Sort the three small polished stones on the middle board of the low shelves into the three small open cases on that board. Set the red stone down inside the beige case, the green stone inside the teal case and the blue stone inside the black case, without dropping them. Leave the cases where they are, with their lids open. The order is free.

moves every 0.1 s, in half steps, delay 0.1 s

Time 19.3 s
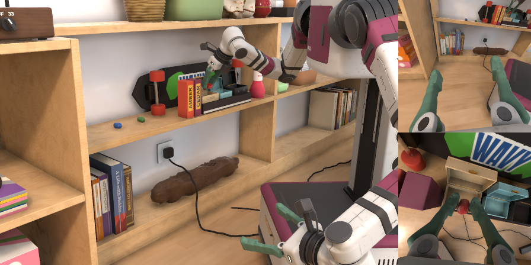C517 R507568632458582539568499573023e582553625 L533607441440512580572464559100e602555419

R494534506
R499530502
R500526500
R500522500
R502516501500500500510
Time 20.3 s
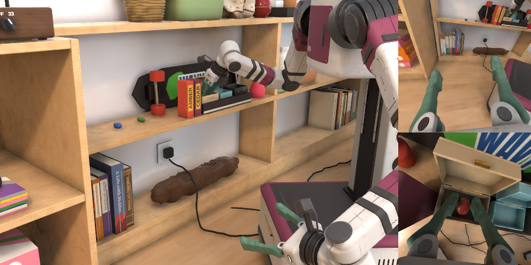C517 R505579634458582539568500573030e584560618 L533607441440512580572464559100e602555419

hold
hold
R500482500
R501462498
R507450492504500501500
R518448485506500502507
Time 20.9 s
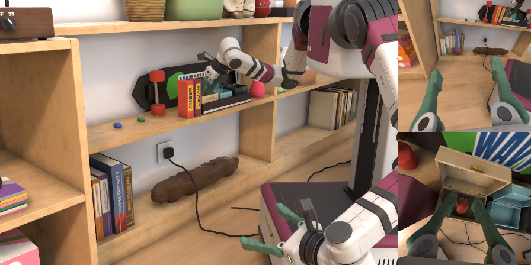C517 R505575634458582539568500573033e583557620 L533607441440512580572464559100e602555419

R531464473509500505500
R541486457512502507500
R539506446
R528520436
R504528425494498498500
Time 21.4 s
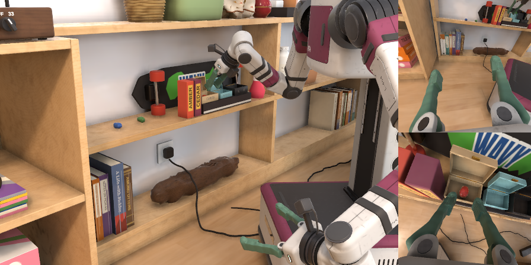C517 R514568624455577545568497573037e583567606 L533607441440512579572464559100e602555419

R480528414489494496500
R457520412488490493500
R442514413486490493500
R433508416485490495500
R429504421487490495500
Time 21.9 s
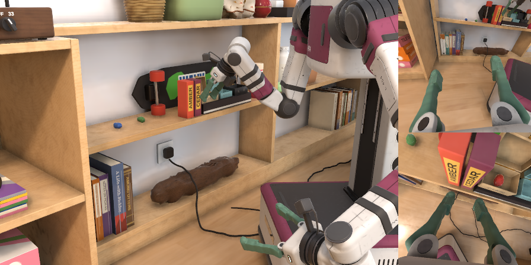C517 R506574602455582535564502577040e571573572 L533607441440512579572464559100e602555419

R424500428489490496500
R420498435492490497500
R413498441494492498500
R408498448497494501500
R403498456501494503500
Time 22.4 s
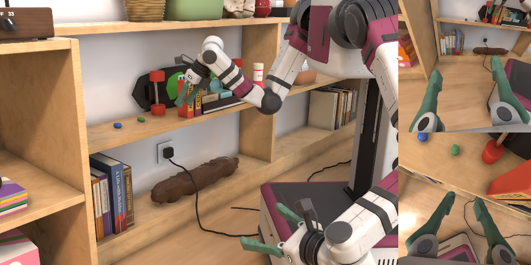C517 R487574584456586525558506582040e553566561 L533607441440512579572464559100e602555419

R402500466504496506500
R399502478507498509500
R401504485509498510500
R407506494509498512500
R411510498509500512500
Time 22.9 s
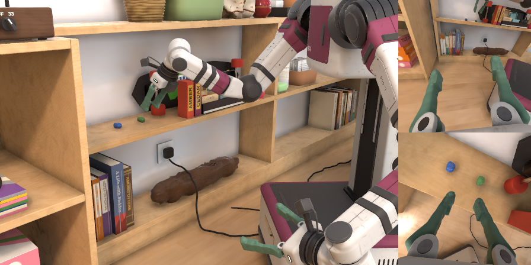C517 R457575574453584528554503584040e537555559 L533607441440512579572464559100e602555419

R421514501509500512500
R430516504506498513500
R445514505502496511500
R462510505502498507500
R480506503501500504500
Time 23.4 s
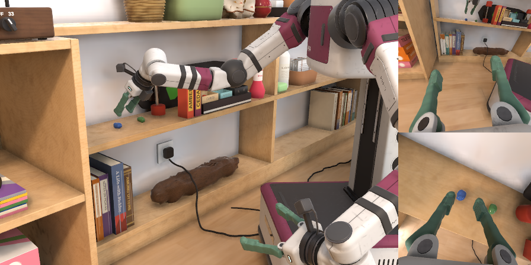C517 R437578573445577533553502585040e527544560 L533607441440512579572464559100e602555419

hold
hold
hold
hold
hold
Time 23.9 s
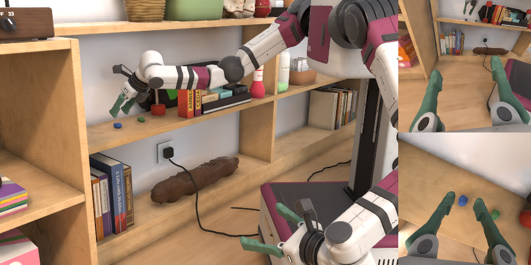C517 R434579573444576533553502585040e525542560 L533607441440512580572464559100e602555419

R493516508
R485530512
R485534512
R488534509
R492532504
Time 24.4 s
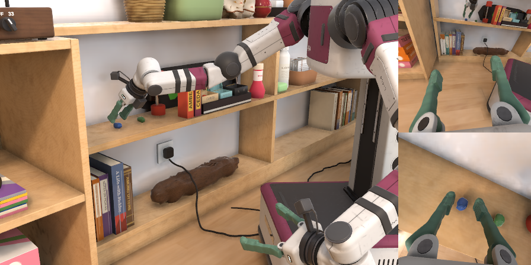C517 R432585576444576533553502585040e523539560 L533607441440512580572464559100e602555419

R497528501
R500516500
hold
hold
R500500500500500500460
R497502501
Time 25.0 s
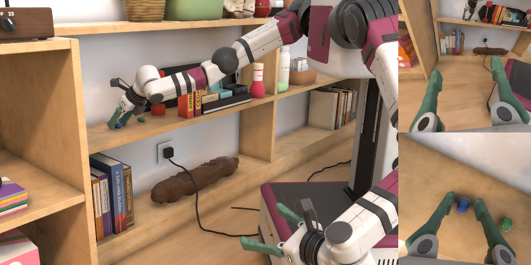C517 R431590576444576533553502585040e521535560 L533607441440512580572464559100e602555419

hold
hold
hold
hold
hold
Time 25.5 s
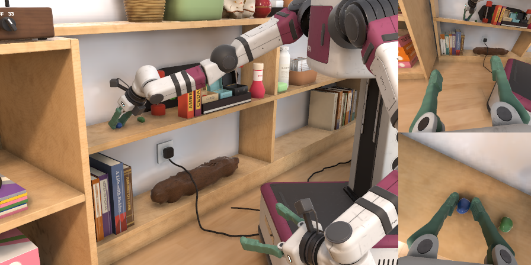C517 R431590576444576533553502585026e520533559 L533607441440512580572464559100e602555419

hold
hold
hold
R500484500
R503466499
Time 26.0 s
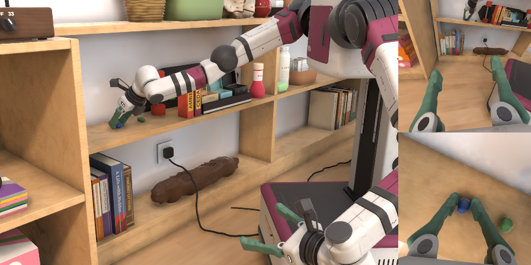C517 R431590576444576533553502585025e520533559 L533607441440512580572464559100e602555419

R511456498
R522456497499502497500
R533462497500502494500
R544470497501502492500
R556474497498502493500
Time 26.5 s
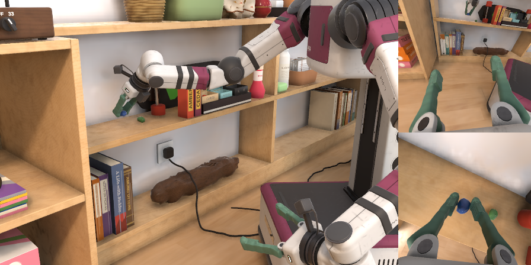C517 R437579575446577533553502585025e525543561 L533607441440512580572464559100e602555419

R565478498496500492500
R570482500495498492500
R576486502493498491500
R585490506493500491500
R591494508492500493500
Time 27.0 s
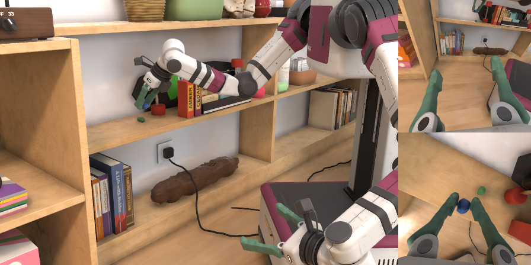C517 R453574575450582528552503585025e536554561 L533607441441512580572464559100e602555419

R595496513492498493500
R599498519492500493500
R598502529493502495500
R594504539496504499500
R588502551502506501500
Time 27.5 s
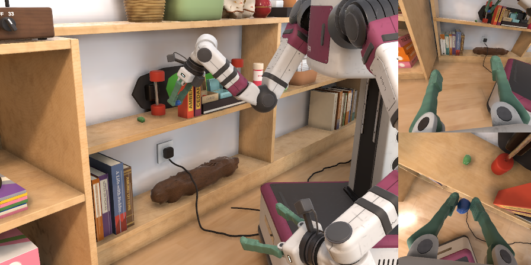C517 R480572580452585521552507585025e551565560 L533607441441512580572464559100e602555419

R582500562508508503500
R577496570511510504500
R571494575515512505500
R564492570515512505500
R555490560513510505500
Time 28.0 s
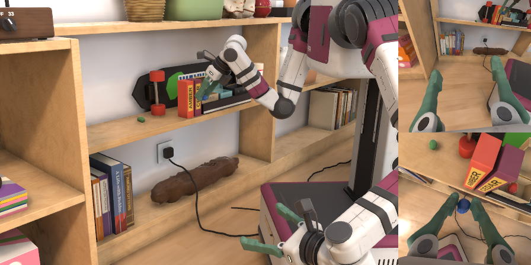C517 R504571598450581532558504581025e567572567 L533607441441512580572464559100e602555419

R539490544512508502500
R525494530508506501500
R513496516504504501500
hold
hold
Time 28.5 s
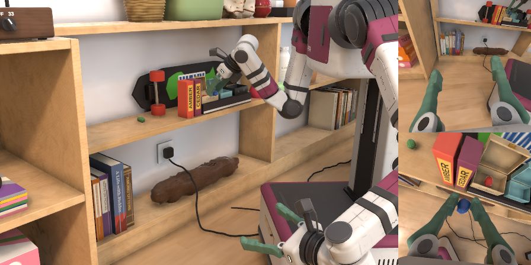C517 R512569607450577540562500578025e576574575 L533607441440512580572464559100e602555419

hold
R500502500 L500498500
Re507494498 L500492500e500494500
Re515486495 L500484500e500484500
R500502500e522478491 L500478500e500476500
Re528474489 L500472500e499472502
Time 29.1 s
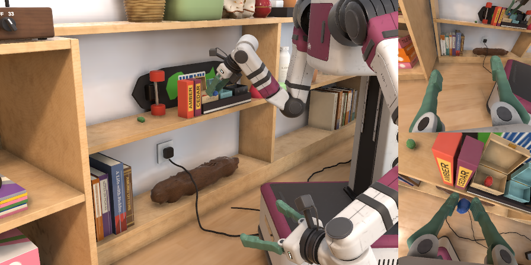C517 R512569607451577540563499578025e577573574 L533605441440512580572464559100e602553419

Re530468488 L500466500e499466502
R500500500e532464488 L500462500e499462502
Re531462490 L500462500e499462502
Re529462489 L499464502e499464502
Re524464492 L499466502e499466502
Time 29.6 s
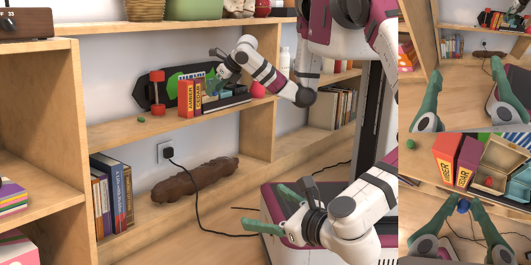C517 R512570607451577540563499578025e585564571 L533594441440512579572464559100e602543419

Re519468494 L500468500e500468500
R500498500e515474495 L500474500e500474500
Re510480497 L500482500e500482500
L500490500e500490500
Le500496500
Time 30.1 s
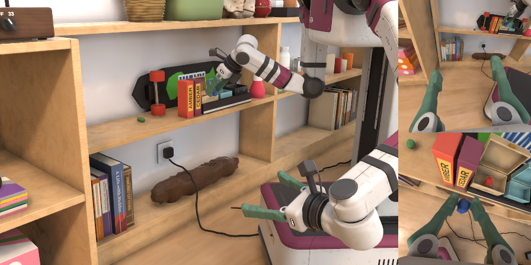C517 R512570607451577540563499578025e590556569 L533588441440512579572464559100e602536419

L500498500
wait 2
R508498514
R519500530
R528502551497502501500
R536500564
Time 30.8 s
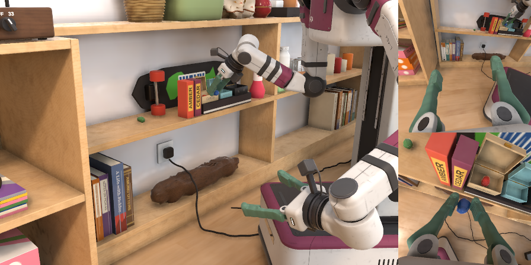C517 R514570610450577540563499578025e593555574 L533587441440512580572464559100e602535419

R544498573499500502500
R547494577499502502500
R545492574
R544490571500502500500
R543488569500502500500
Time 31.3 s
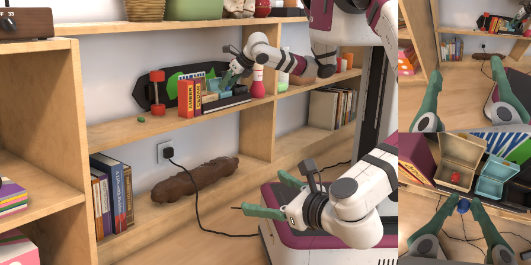C517 R526569630450577540564502577025e612543607 L533587441441512580572464559100e602535419

R540486566501504498500
R536486564501504498500
R533488561501504498500
R528488557501504498500
R525490554501504496500
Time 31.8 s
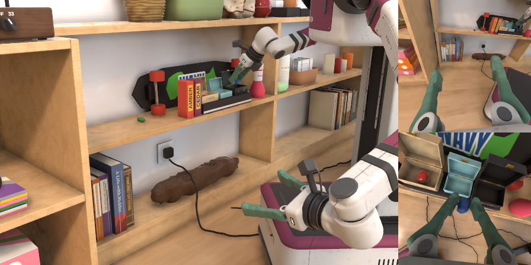C517 R537566648453578541566501575025e621507634 L533587441440511580572464559100e602535419

R523494553499504496500
R520498550499504496500
R515500540499504496500
R512500530499502496500
R506500517
